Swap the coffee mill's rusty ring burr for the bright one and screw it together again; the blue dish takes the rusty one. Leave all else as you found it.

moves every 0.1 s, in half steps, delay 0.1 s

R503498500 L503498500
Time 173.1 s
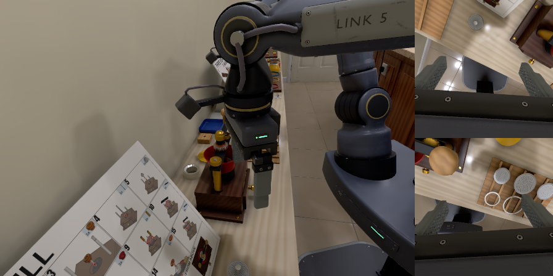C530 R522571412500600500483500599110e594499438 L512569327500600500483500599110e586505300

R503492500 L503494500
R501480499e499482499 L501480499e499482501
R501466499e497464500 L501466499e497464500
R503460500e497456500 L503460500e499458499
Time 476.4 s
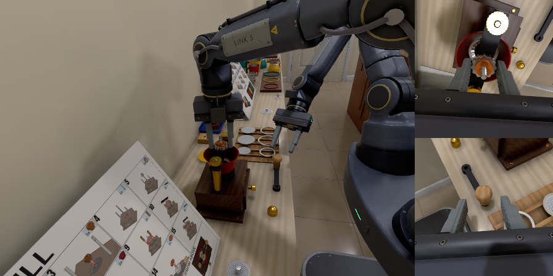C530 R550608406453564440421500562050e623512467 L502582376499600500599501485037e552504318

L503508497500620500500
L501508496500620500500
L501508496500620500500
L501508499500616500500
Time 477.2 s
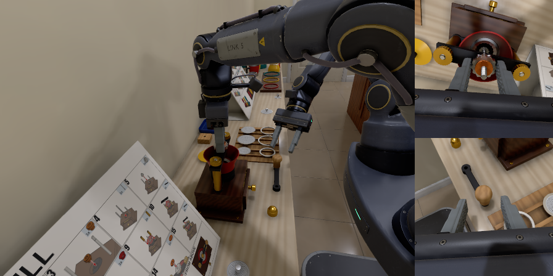C530 R550608406453564440421500562050e623512467 L502582376500600500488500401037e545509312

hold
hold
hold
hold
hold
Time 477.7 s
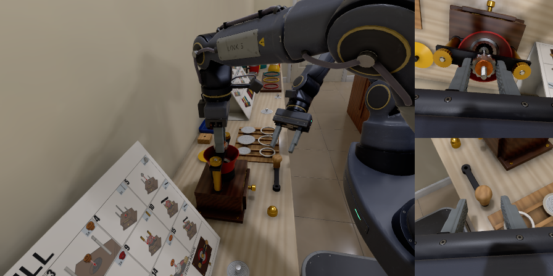C530 R550608406453564440421500562050e624512467 L502582376500600500486500401037e545509311

hold
L501500499500492500500
L501500499500454500500
L501498499500412500500
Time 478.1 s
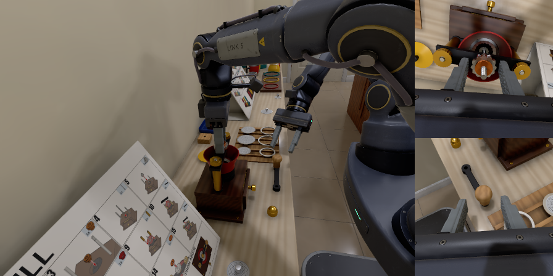C530 R550608406453564440421500562050e624512467 L502582376500600500488500401045e545509311

L501496499500388500500
L501496499500386500500
L501496499500384500500
L501496499500384500500
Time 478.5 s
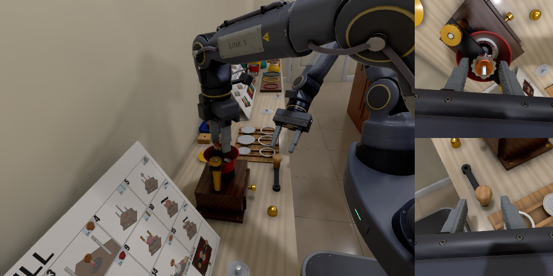C530 R550608406453564440421500562050e624512467 L502581376500600500555500417045e548506315

L501496499500384500500
L501496499500382500500
L501498499500384500500
L501498499499382501500
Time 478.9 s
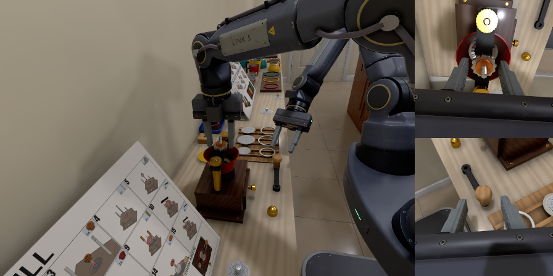C530 R550608406453564440421500562050e624512467 L502581376500600500599500485045e552504318

L503498497499386501500
L503496497500386500500
L503496497500384500500
L501496499500382500500
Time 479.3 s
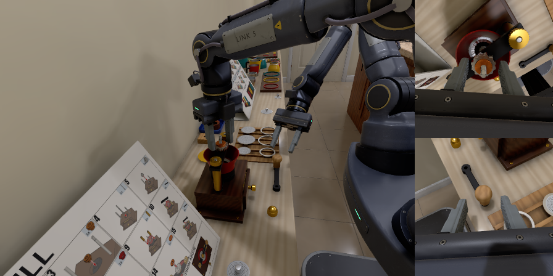C530 R550608406453564440421500562050e623512467 L502581376500600499584500555045e556502322

L501498499500386500500
L501498499501382501500
L501498499501382501500
L501496499500384500500
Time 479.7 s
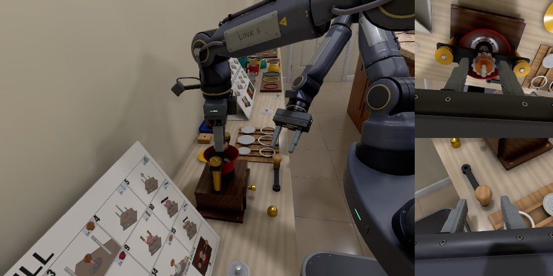C530 R550608406453564440421500562050e623512467 L502580376500600500504500600045e559500327

L501496499500384500500
L501496499500382500500
L503496497500384500500
L501498499500384500500e522500533
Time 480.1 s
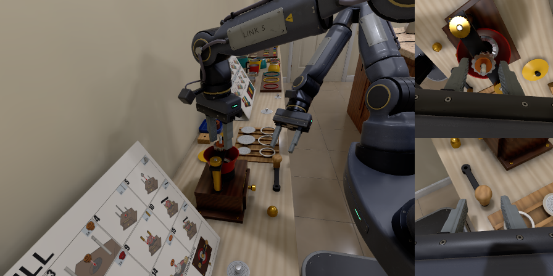C530 R550608406453564440421500562050e623512467 L502580376500600500428500570045e563500331

L501498499501384501500
L501496499501390501500
L501498496500430500500
L501498496500472500500
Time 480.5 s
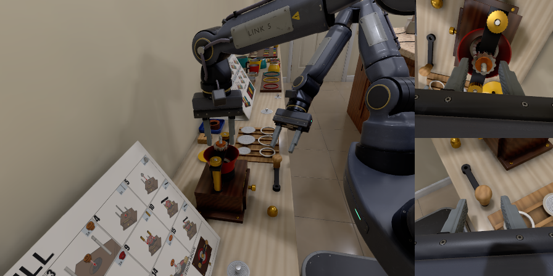C530 R550608406453564440421500562050e623512467 L502579376500600501400500505045e567499337

hold
L501498499
hold
L501500499500500500484
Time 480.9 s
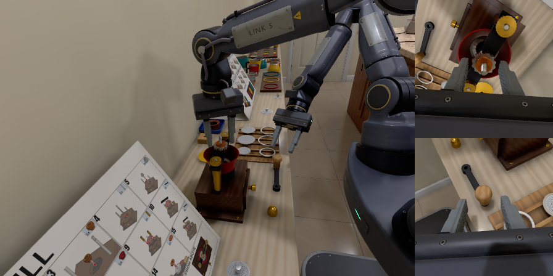C530 R550608406453564440421500562050e623512467 L502579376500600501401500484045e568499338

hold
hold
hold
hold
hold
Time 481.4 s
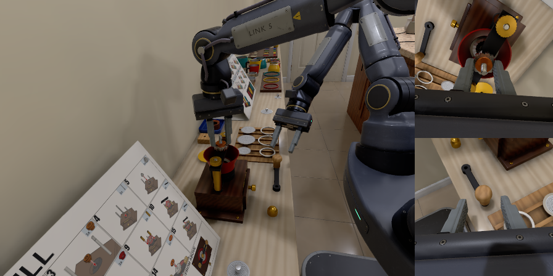C530 R550608406453564440421500562050e623512467 L502579376500600500401500484029e568500338

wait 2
L503510497
L503522497
L503530497
L501540496499508499500
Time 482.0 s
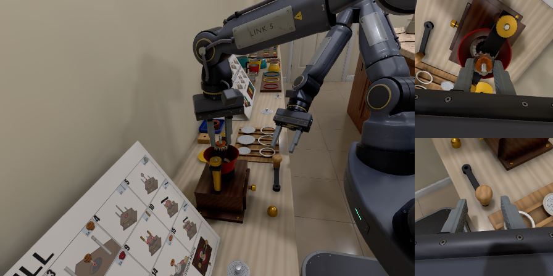C530 R550608406453564440421500562050e623512467 L502580376499600501401500484029e568499338

L501542496499544499500
L501542496499584499500
L501542496499606499500
L500542497499610499500
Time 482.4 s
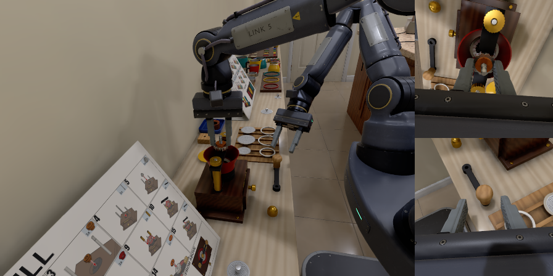C530 R550608406453564440421500562050e623513468 L502580376500600501403499522029e566499336

L500542497499612499500
L500542497500610500500
L501542496500612500500
L500542497500610497500
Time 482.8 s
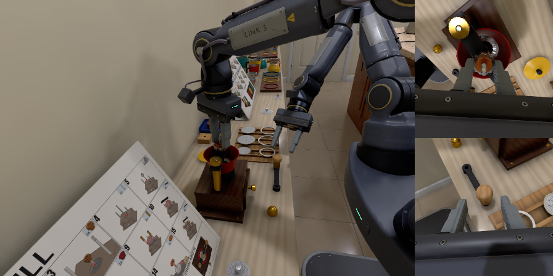C530 R550608406452564440421500562050e623513468 L502580376499600500447500585029e562500331

L500542497500612497500
L500542497500612497500
L501542499500610500500
L501542499500612497500
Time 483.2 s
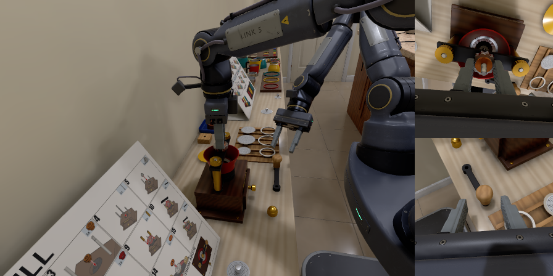C530 R550608406452564440421500562050e623513467 L502580376500600500523500597029e559501326

L501542496500612497500
L501542496500612497500
L501542496499612499500
L501542496499612499500
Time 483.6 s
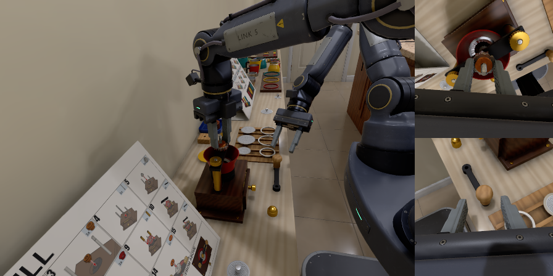C530 R550608406452564440421500562050e623513467 L502580376499600500585501552029e555502322

L500542497499610499500
L500542497497610497500
L501542499497610497500
L501542499499612499500
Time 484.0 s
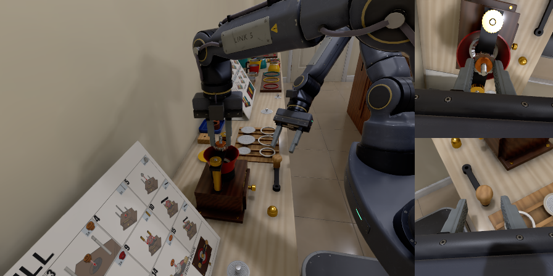C530 R550608406452564440421500562050e623513467 L502580376499600500597501478029e552504318

L503542497499614499500
L503542497499610499500
L501542499499610499500
L501542499500612497500
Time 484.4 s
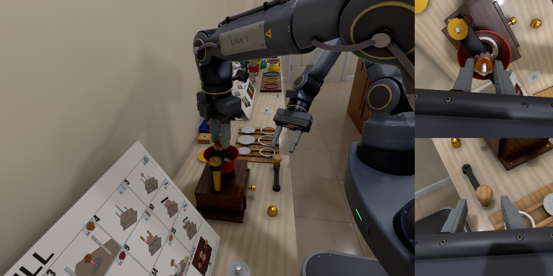C530 R550608406453564440421500562050e623513467 L502580376499600500561500420029e548506314

L503542497500610497500
L503542497500610497500
L503542497499612499500
L503542497499606499500
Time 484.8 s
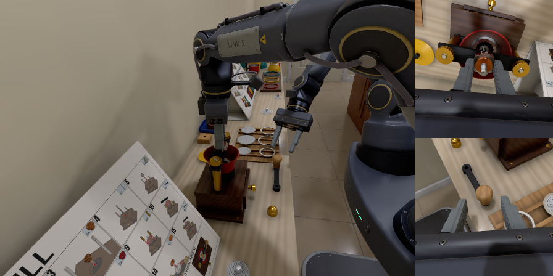C530 R550608406453564440421500562050e623513467 L502580376499600500487500401029e545509311

L503542497500568497500
hold
hold
hold
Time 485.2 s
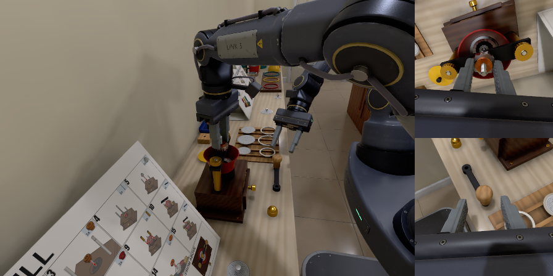C530 R550608406453564440421500562050e623513467 L502580376498600501441500419029e543511309

L503528497
L503514497
L503504497
L503492497499502499500
L503480497
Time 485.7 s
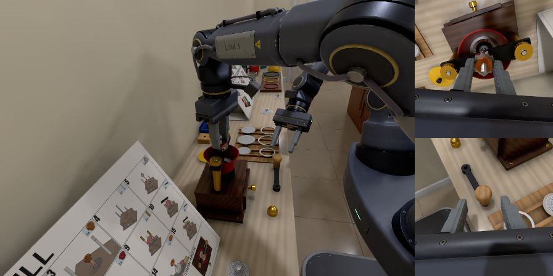C530 R549608406453564440421500562050e623512467 L502580376500600500441500419029e543511309

L504468496500500500513
L507462495501492501500
L512464492500482500500
L525482484500460500500
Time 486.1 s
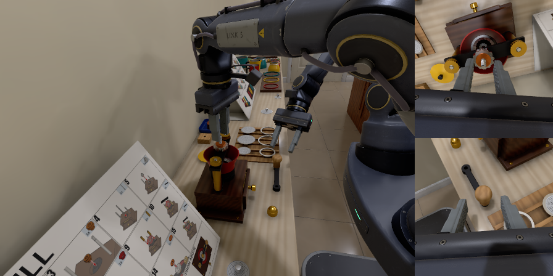C530 R550608406453564440421500562050e624512467 L503573375499600500444500417029e544509309

L537500474500438500500
L549510466500418500500
L558514461500404500500
L561514461500400500500
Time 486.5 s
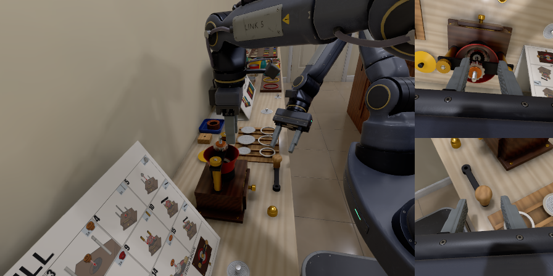C530 R550608406453564440421500562050e624512467 L511573370500600500489500401042e551504305

L561514461500396500500
L560514459500396500500
L558518461500396500500
L552524466500396500500
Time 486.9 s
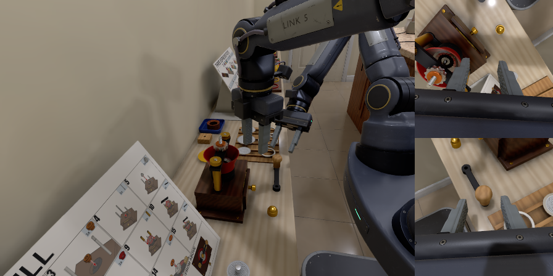C530 R550608406453564440421500562050e623512467 L523576362499600500559500419042e563497299

L544530472501398499500
L533540478501396499500
L523550483500396500500
L514560491500398500500
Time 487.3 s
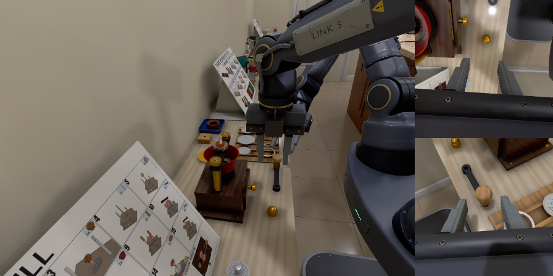C530 R550608406453564440421500562050e623512467 L530582357500600500596500472042e570493297

L507568495500396500500
L503570497500396500500
L501570499500396500500
L503568500500400500500
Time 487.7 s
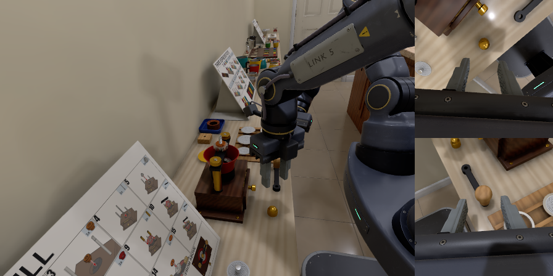C530 R549608406453564440421500562050e623512467 L532596356500600500590500544042e568494302

L501562499500408500500
L501552499500424500500
L501540499501440501500
L501528499501458501500
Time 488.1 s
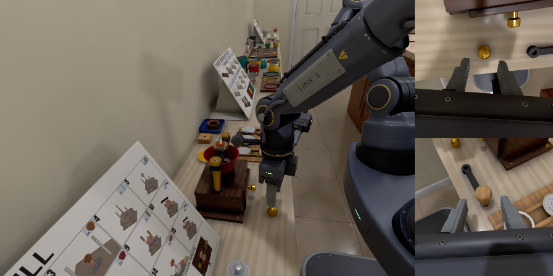C530 R550608406453564440421500562050e623512467 L532609356501600499544500590042e564495311

L503516497500474500500
L503508497500488500500
hold
hold
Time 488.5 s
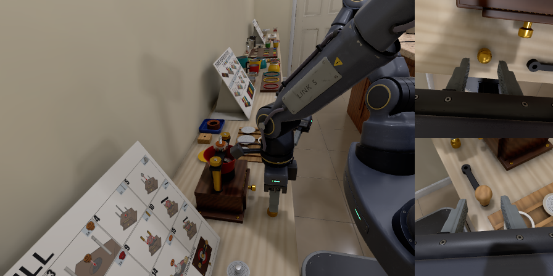C530 R550608406453564440421500562050e623512467 L532614356500600500523500597042e563496314

hold
R495508490 L500508500
R489516479500502500500 L500520500
R481524473 L500532500
R481528470 L501538499
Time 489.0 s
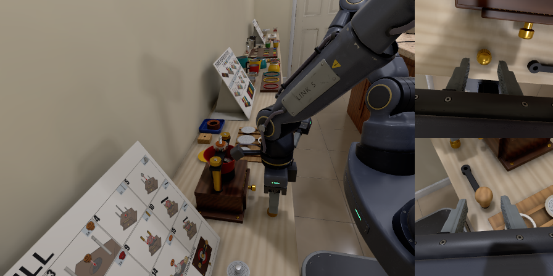C530 R548610404452564440422500562050e621515470 L532616356500600500523500597042e562497315

R484526475 L501532499
R489516482 L501520499
R494506489 L501510499
R498502496
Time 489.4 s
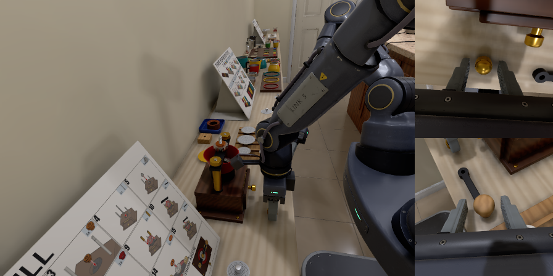C530 R545615399452564440422500562050e613524475 L532622356500600500523500597042e558499319

hold
R501498499500500500468 L501498499500500500473
hold
hold
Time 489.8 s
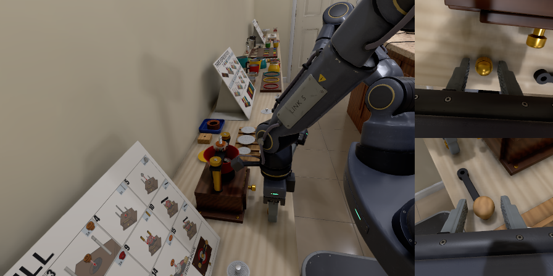C530 R544615399452564440422500562050e613525475 L532623356500600500523500597040e558500319

hold
hold
hold
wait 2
R501486499 L501486499500498500500
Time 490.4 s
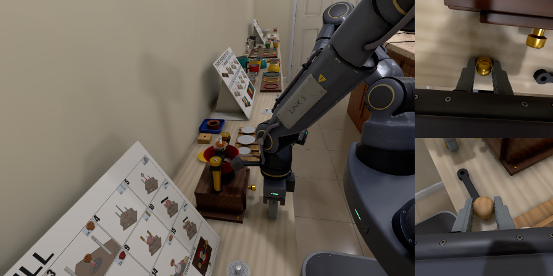C530 R544615399452564440422500562029e613525475 L532623356500600500523500597024e558500319

R501466499 L501472499500494500500
R500434497 L501456499501480501500
R494408498 L501444499501462501500
R477384499 L499426499500438500500
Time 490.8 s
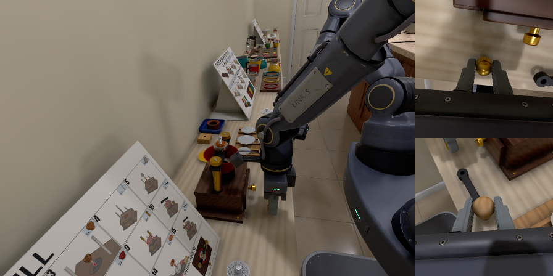C530 R544609399452564440422500562029e615516470 L532618356500600500517500598024e561498317

R459374496 L494414500500420500500
R439380494 L486410504500408500500
R423388493 L474408509500402500500
R413400496499500501500 L461414514499404499500
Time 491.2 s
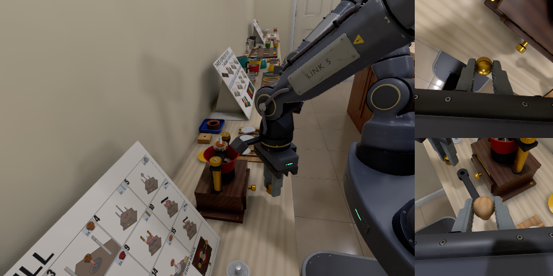C530 R538587399452565440422500562029e624498449 L531603356500600500473500596024e571492312

R409406494 L453416517500402500500
R412418494499500501500 L446422519500402500500
R417428494 L439424521500402500500
R432460496 L439430521500408500500
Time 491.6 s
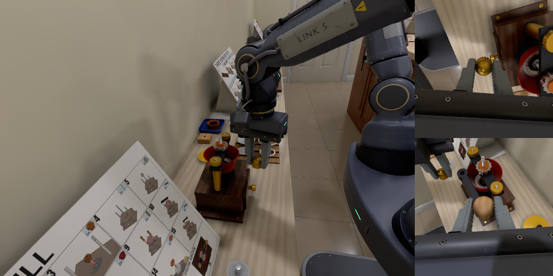C530 R518565398453564440421500562029e617498448 L521584360500600500412500548024e575491315

R449490495 L445436520499414501500
R473512497 L456444517499428501500
R491518498 L464456514500446500500
L475470507501462501500
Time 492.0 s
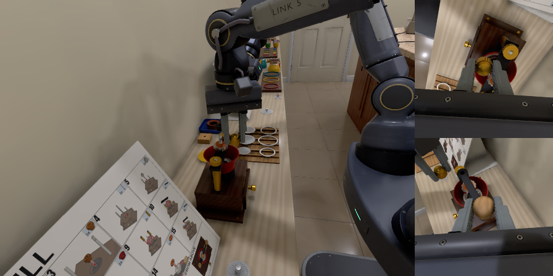C530 R506561397453564440421500562029e607501449 L509570364500600500401500489024e573493323

R503504497 L486484504501476501500
L494492500
R503498500500498500500
L501498499
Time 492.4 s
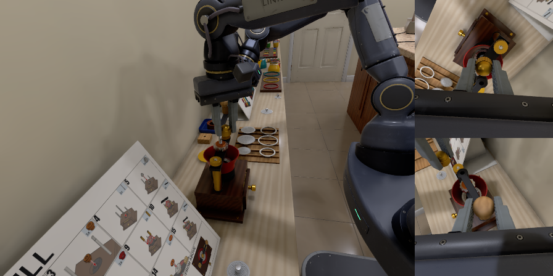C530 R506563397452564440421500562029e607501450 L505566366500600501405500470024e572494326

hold
hold
R500504497
R498510496
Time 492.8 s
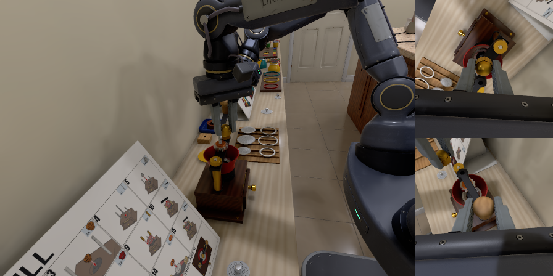C530 R506563397453564439421500561029e607501450 L505566366500600501404500470024e572494326

R500512497
R503508497
hold
R501500499
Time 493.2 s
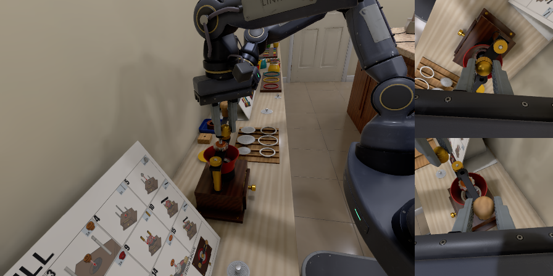C530 R506566397453564439421500561029e605502451 L505566366500600501404500471024e572494326

hold
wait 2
R501508499
R501516499
R504522498
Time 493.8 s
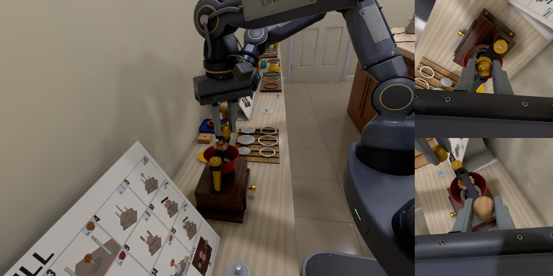C530 R506566397453564439421500561029e605502451 L505566366500600501404500471024e572494326

R504518498
R503510500
R501502499
hold
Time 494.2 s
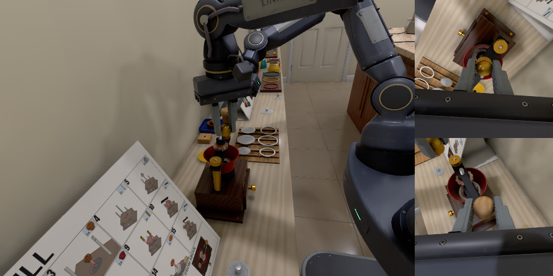C530 R506570397453564439421500561029e604504452 L505566366500600501404500471024e572494326

hold
L496504510
L493510523
L490518539
L486522546
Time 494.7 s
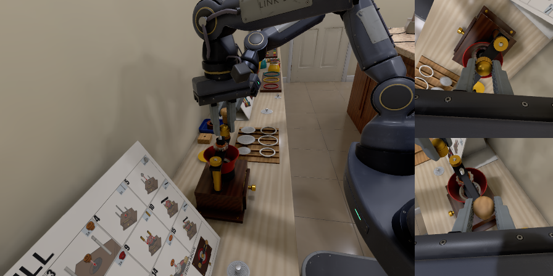C530 R506570397453564439421500561029e604504452 L504567367500600501404500471024e570495328

L488522535
L494518519
L499512507
L501510501
